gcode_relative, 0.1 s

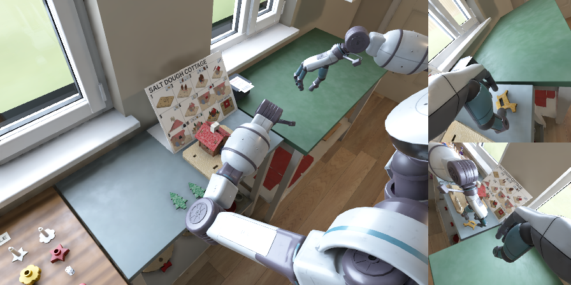R 572 -461 222, 0 1 -100, 82 58 1, 21, tips 21 37 153, 30 78 154, 6 79 155. L 621 -279 26, -1 -1 -100, -59 80 0, 33, tips 24 -21 137, 24 -94 139, 9 -55 93. Base. Camera 226 533 926, 42 -50 -75, -72 -69 6

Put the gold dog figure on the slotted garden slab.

T1 G91 G1 X0.0 Y0.0 Z0.0 A0.0 B0.0 C0.0 S21.1
T2 G91 G1 X-0.1 Y0.1 Z-4.7 A0.0 B0.0 C0.0 S33.2
